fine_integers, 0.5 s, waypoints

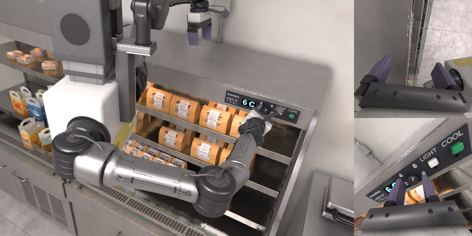R 575 243 1508, 31 95 0, 85 -28 -44, 41. L 288 357 1737, 14 -1 -99, -38 -92 -4, 94. Base. Camera 382 -746 2065, -12 83 -54, 98 19 6
57549,24296,150771,-15544,-6597,-11014,4092,28759,35680,173744,-30558,6127,-2207,9400,0,0,0

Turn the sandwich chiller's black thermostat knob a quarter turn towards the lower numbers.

58141,25803,150820,-15568,-6587,-11046,4092,28757,35669,173739,-30564,6128,-2211,9400,14,8,-3
